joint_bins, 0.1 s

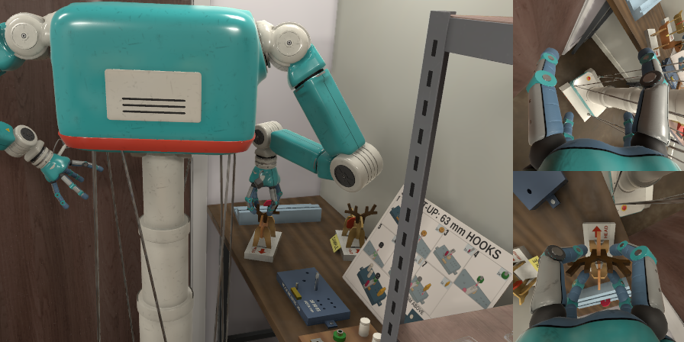R joints -18 36 -35 134 18 -98 13, 160 -257 932, -1 0 -100, 86 51 0, 46, tips 0 -30 123, 30 0 123, 0 29 123, -30 0 123. L joints -9 65 -39 114 -91 30 -63, 253 267 944, 23 -68 -70, 25 -66 71, 126, tips 0 73 123, 73 0 123, 0 -73 123, -73 0 123. Torso joints 673. Base. Camera -1166 -149 1519, 94 -6 -34, -5 -100 4

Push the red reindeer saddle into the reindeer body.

129 128 129 132 130 123 129 90 128 128 128 128 128 128 128 128 128 128 128 128 128 128 128 128 128 128 128 255 128 128 128 128 128 128 128 128 128 128 128 128 128 128 128 128
